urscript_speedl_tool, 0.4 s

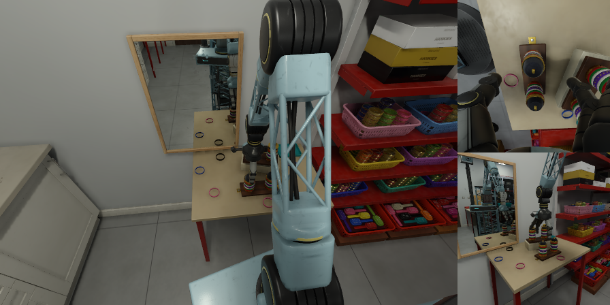R 111 766 653, 0 100 1, 0 -1 100, 120, tips 0 -71 179, 30 125 157, 0 72 181, -30 124 158. Base. Camera 955, 0 71 71, 100 0 0

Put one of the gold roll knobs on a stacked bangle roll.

speedl(in_tool([0.000, 0.000, 0.000, 0.00, 0.00, 0.00]), a=5)
rq_move(0)
set_thumb([0.000, -0.015, -0.006])
set_index([0.000, 0.000, 0.000])
set_middle([0.000, 0.016, -0.005])
set_ring([0.000, 0.000, 0.000])
set_base([0.000, 0.000, 0.000])
